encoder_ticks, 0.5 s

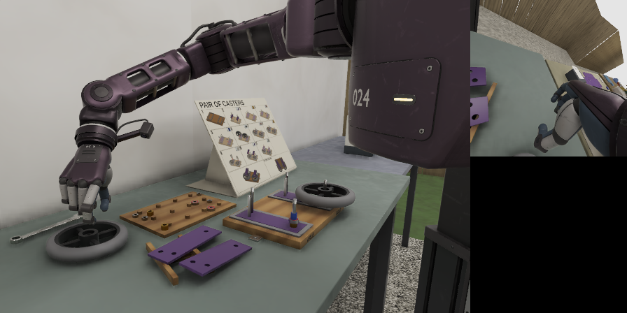R joints 89 68 -113 97 126 -50 -77, 428 -248 102, 1 1 -100, 10 100 1, 29, tips 13 11 91, 13 68 91, 5 37 62, -8 34 55, -18 33 50. Torso joints 710. Base. Camera 300 264 307, -17 -96 -21, -99 17 1
3063,2821,758,3153,3487,1483,1175,29,13,11,91,13,68,91,5,37,62,-8,34,55,-18,33,50,710,0,0,2048

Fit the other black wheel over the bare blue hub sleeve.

2990,2796,806,2956,3569,1404,1024,29,13,11,91,13,68,91,5,37,63,-8,34,55,-17,33,50,710,0,0,2048
